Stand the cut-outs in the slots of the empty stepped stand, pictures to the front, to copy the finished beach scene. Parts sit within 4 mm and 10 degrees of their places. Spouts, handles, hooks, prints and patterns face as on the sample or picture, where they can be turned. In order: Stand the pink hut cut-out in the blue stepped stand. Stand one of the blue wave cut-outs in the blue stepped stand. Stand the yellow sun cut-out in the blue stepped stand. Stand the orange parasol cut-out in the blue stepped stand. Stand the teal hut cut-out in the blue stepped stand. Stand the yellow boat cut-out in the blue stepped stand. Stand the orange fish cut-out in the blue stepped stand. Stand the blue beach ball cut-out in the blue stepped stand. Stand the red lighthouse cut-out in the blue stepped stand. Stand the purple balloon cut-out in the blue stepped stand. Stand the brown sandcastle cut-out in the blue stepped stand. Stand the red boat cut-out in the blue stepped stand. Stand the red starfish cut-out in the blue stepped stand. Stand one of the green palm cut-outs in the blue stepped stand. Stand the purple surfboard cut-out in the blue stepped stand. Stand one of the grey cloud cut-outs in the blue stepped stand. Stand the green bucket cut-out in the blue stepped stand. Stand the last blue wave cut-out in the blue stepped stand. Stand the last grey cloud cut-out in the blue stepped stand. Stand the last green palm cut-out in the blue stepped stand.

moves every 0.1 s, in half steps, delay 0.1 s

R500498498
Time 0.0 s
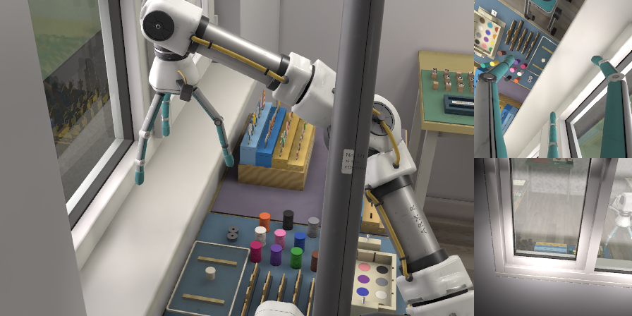C532 R472649491500600500402500518175t500404700i583548700m417548700e548617460

E492500
E472500
E442500
E409500
E379500
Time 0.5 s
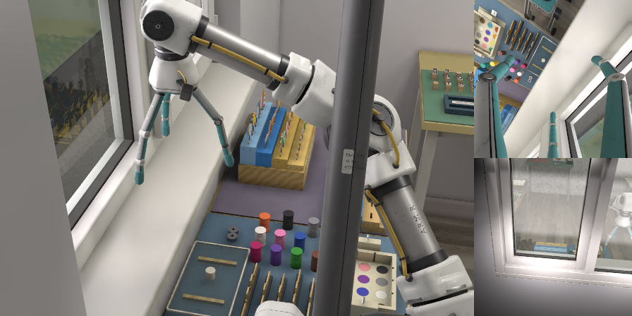C532 R471649491500600500402500518175t500404700i583548700m417548700e548617460

E356500
E342500
E339500
E346500
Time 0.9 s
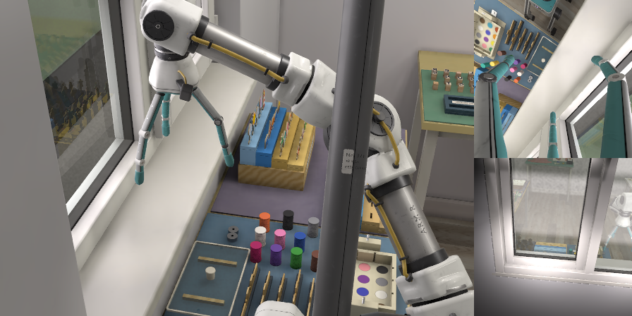C532 R471649491500600500402500518175t500404700i583548700m417548700e548617460

E363501
E389501
E422500
hold
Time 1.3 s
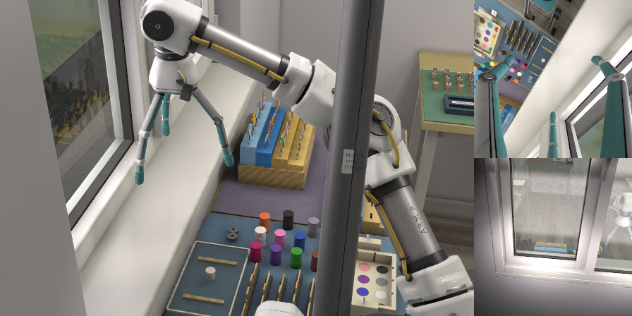C532 R471649491500600500402500518175t500404700i583548700m417548700e548617460

hold
hold
hold
hold
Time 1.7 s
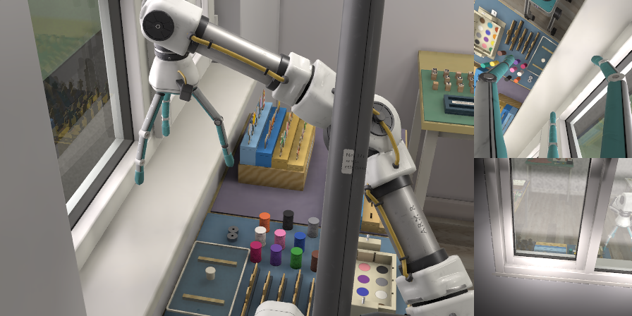C532 R471649491500600500402500518175t500404700i583548700m417548700e548617460

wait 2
B500498501
B499491507
B498480517
B497467528
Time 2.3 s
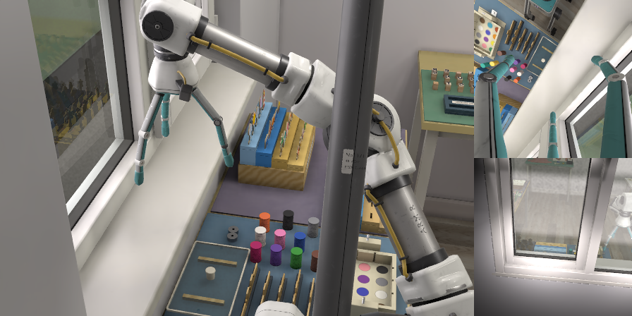C532 R471649490500600500402500517175t500404700i583548700m417548700e548617460

B496455537
B495445545
R511496496 B495439551
B496435555
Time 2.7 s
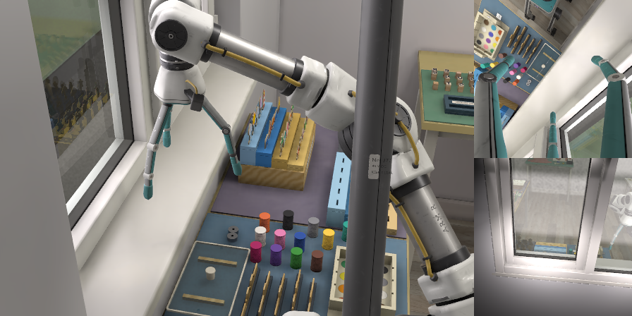C532 R476649480500600500400500507175t500404700i583548700m417548700e558617459

B496433557
B496433557
B496436555
B496440551
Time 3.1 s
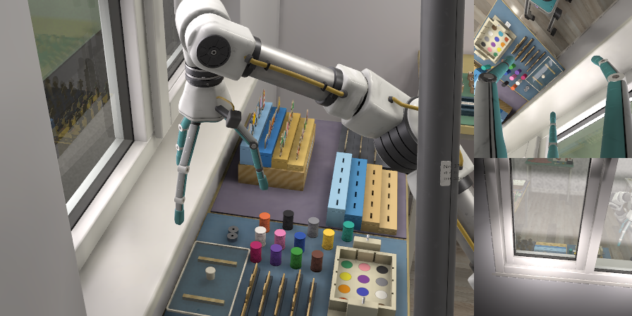C532 R488648464500600500400500491175t500404700i583548700m417548700e570617456

B496447545
B496456537
B497468528
B498479518
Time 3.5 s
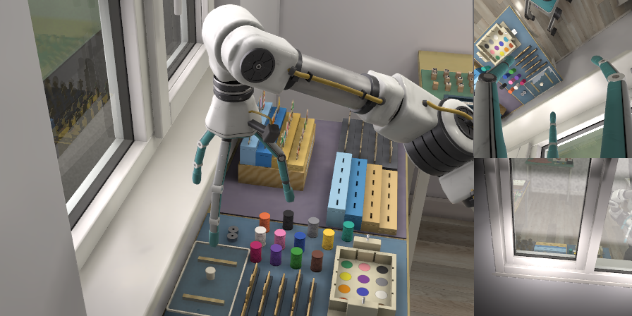C532 R498648453500600500402500478175t500404700i583548700m417548700e579617455

hold
B500496503
B502494504
B503487508
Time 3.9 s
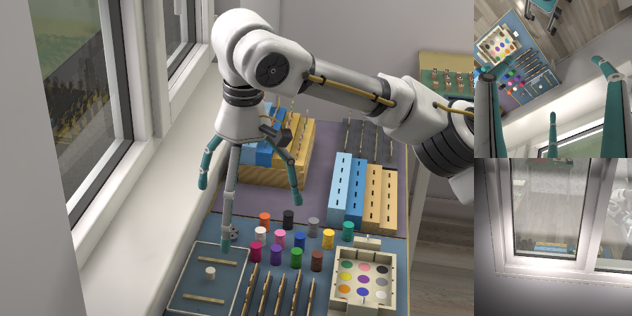C532 R500649451500600500403500475175t500404700i583548700m417548700e581618454

B505480512
B506474516
B508470519
B509466522
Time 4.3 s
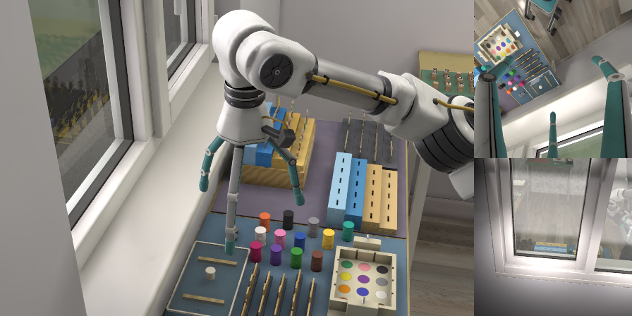C532 R503649451500600500404500471175t500404700i583548700m417548700e586617459

B511462526
B512458529
B514454531
B515449534
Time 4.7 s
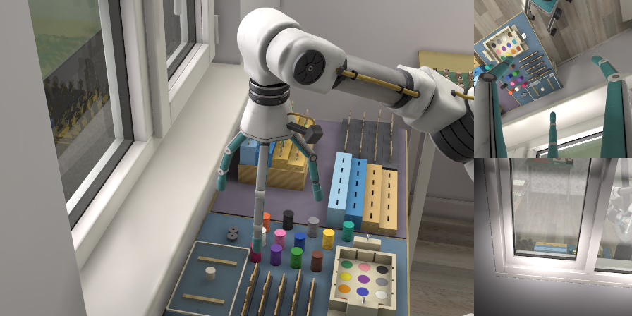C532 R511649452500600500406500465175t500404700i583548700m417548700e593617466

B516445537
B517441539
B518438541
B519435543
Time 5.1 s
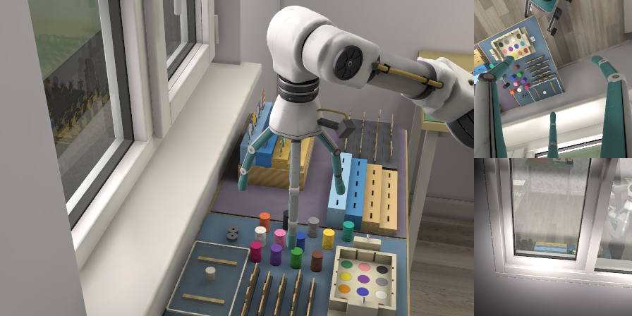C532 R523649455500600500411500455175t500404700i583548700m417548700e603617477

B520433545
B521431547
B522429548
B522428548
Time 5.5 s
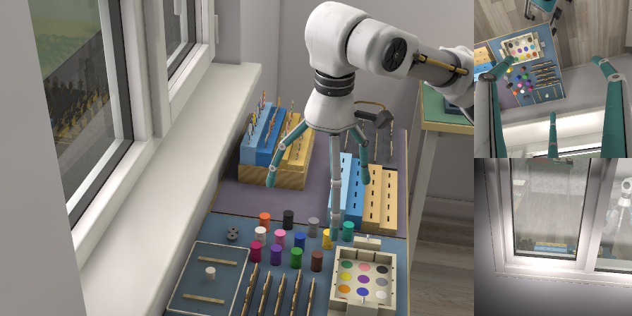C532 R537649460500600500417500444175t500404700i583548700m417548700e613617492

B522426549
B522426550
B523425550
B523426550
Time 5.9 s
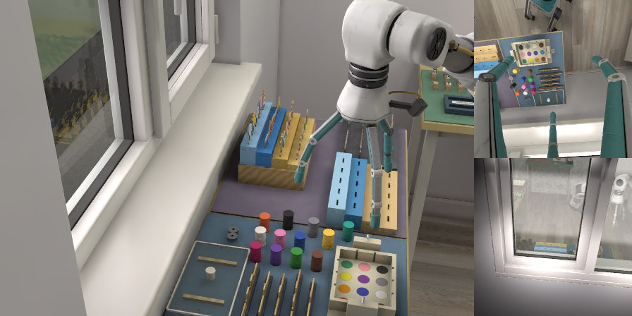C532 R551649467500600500426500433175t500404700i583548700m417548700e621617510

B522426549
B522427549
B522428548
B521430547
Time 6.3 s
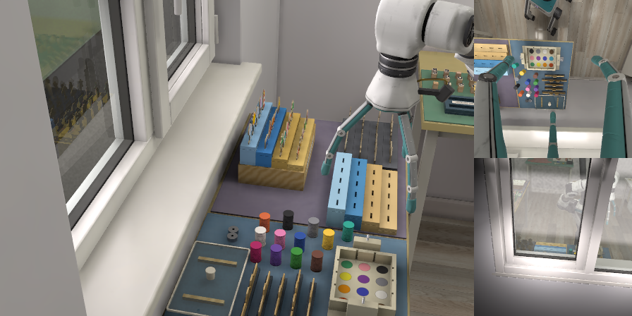C532 R564649476500600500436500423175t500404700i583548700m417548700e627617529

B520432545
B519434544
B519437542
B518440540
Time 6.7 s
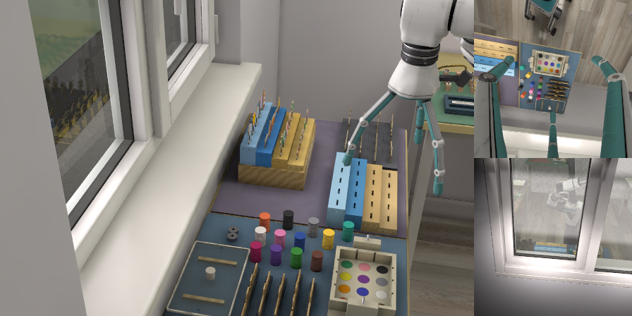C532 R575648487500600500447500415175t500404700i583548700m417548700e631617547

B517444538
B515448535
B514451532
B512455530
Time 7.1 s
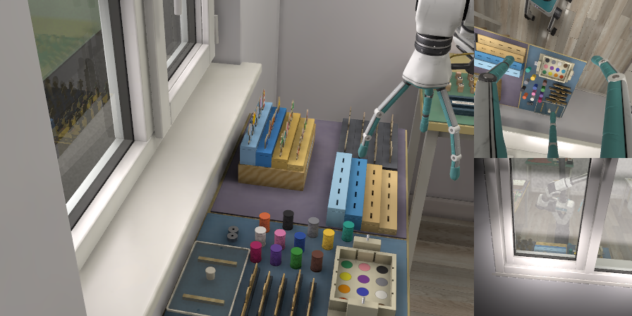C532 R582648497500600500457500410175t500404700i583548700m417548700e631617562

B511460527
B510465523
B509470520
B507474517
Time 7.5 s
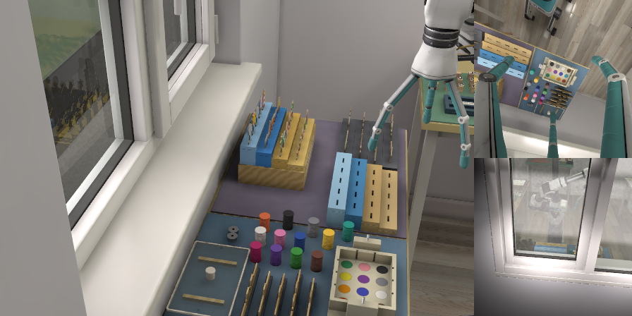C532 R587648504500600500464500407175t500404700i583548700m417548700e631617574

B505479514
B504485510
B502491506
hold
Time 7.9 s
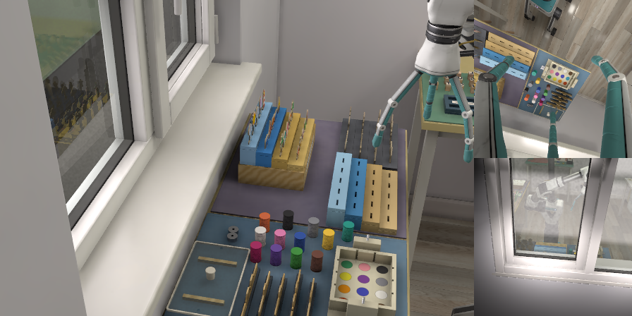C532 R590648509500600500468500405175t500404700i583548700m417548700e630617579

hold
hold
hold
hold
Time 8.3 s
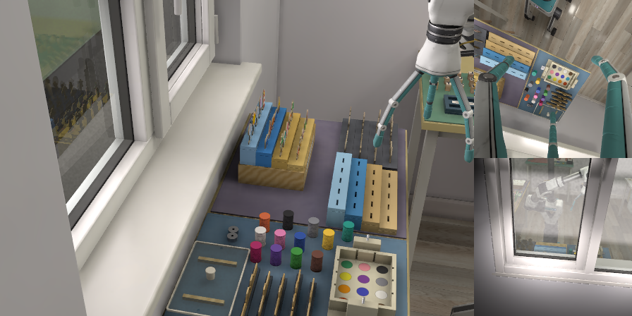C532 R590649508500600500469500405175t500404700i583548700m417548700e630617579

hold
hold
hold
E506500
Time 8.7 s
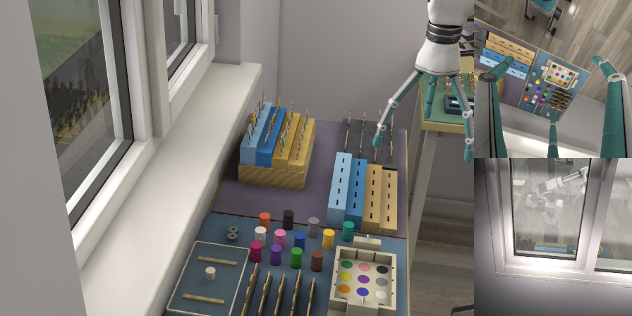C532 R590649508500600500469500405175t500404700i583548700m417548700e630617580

E524500
E553500
E586500
E617500
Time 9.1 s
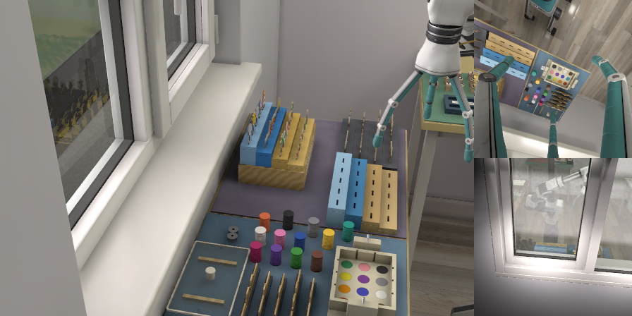C532 R590649508500600500469500405175t500404700i583548700m417548700e630617580

E640500
E654500
E656500
E647500
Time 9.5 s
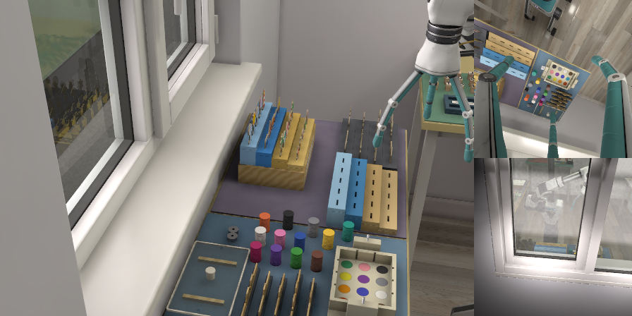C532 R590649508500600500469500405175t500404700i583548700m417548700e630617580

E628500
E600500
E565500
hold
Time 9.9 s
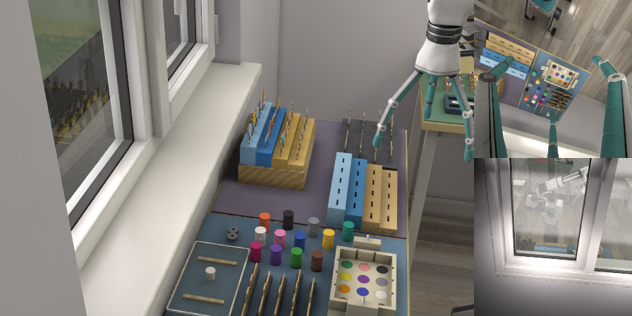C532 R590649508500600500469500405175t500404700i583548700m417548700e630617580

hold
hold
hold
hold
hold
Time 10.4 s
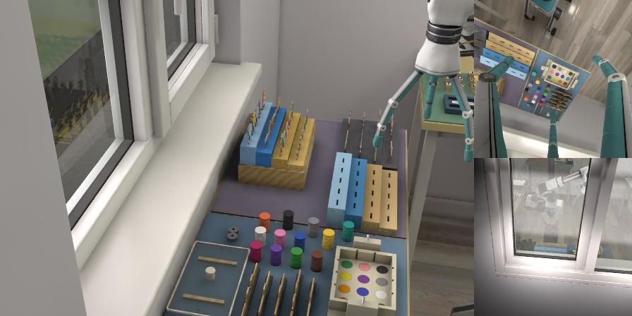C532 R590649508500600500469500405175t500404700i583548700m417548700e630617580

R504500511500506500500t500501500i499500500m501500500
R506504523500514500500t500507500i494497500m506497500e499490536
R507508542500524500500t500512500i490494500m510494500e501480561
R510512556500532500500t500511500i490494500m509494500e502478575
R514516567500534500500t500511500i491494500m509494500e498484591
